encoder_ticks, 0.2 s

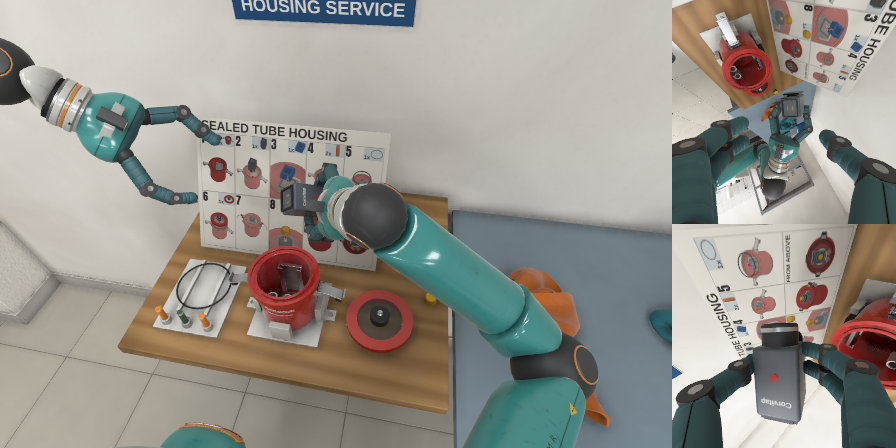R joints 80 49 -27 122 -122 85 61, 539 -50 255, 63 47 -61, -69 -1 -72, 43, tips 0 -34 145, 12 25 146, -12 27 147. L joints -8 141 42 98 -9 50 0, 478 107 361, 23 -72 -66, 87 -15 46, 77, tips 0 48 146, 12 -46 147, -12 -46 147. Torso joints 435. Base. Camera 101 -188 702, 66 16 -74, 21 -98 -3
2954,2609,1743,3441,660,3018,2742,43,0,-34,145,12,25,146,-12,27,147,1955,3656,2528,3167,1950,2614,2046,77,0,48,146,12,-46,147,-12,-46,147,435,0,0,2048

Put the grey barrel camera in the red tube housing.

3002,2535,1706,3488,559,3112,2963,28,0,-7,137,12,4,139,-12,4,139,1905,3669,2572,3177,1931,2573,2061,78,0,49,145,12,-47,147,-12,-47,147,434,0,0,2048
